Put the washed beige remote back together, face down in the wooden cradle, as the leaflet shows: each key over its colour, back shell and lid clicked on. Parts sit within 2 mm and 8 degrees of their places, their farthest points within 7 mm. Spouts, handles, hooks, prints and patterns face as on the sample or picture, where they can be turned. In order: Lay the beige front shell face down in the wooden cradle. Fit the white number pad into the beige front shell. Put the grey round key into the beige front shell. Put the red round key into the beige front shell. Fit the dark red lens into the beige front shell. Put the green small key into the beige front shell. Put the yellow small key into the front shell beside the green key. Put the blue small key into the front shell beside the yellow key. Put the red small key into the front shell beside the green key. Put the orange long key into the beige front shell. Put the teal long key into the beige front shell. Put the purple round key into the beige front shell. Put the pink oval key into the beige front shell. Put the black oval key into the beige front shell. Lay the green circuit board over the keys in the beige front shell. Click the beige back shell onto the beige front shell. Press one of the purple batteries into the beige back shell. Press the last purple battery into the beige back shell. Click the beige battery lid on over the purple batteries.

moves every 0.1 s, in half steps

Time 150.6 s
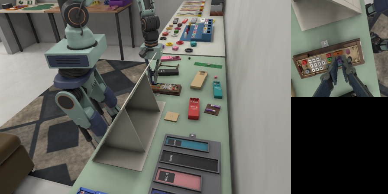C535 R503636486499600499404500528012e479489522

R501508498
hold
hold
hold
R500506500500498500500
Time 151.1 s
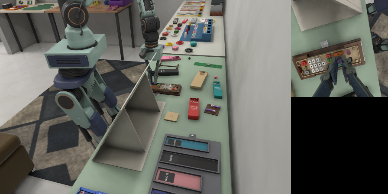C535 R504636486500600499404500528012e479489522

R500510500
R500510500
R502508501
R502506501
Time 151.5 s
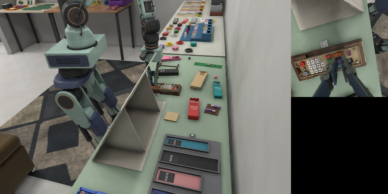C535 R504638486500600499404500527012e481490521

R500504500
R498504499
R498504499
hold
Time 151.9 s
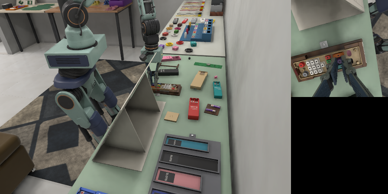C535 R504639486500600499404500527012e482491520

hold
hold
R500500500500500500510
R500500500500500500504
hold
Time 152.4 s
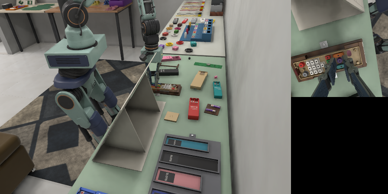C535 R504639486500600499404500527022e482491520

hold
hold
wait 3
R500494500500500500512
R500486500
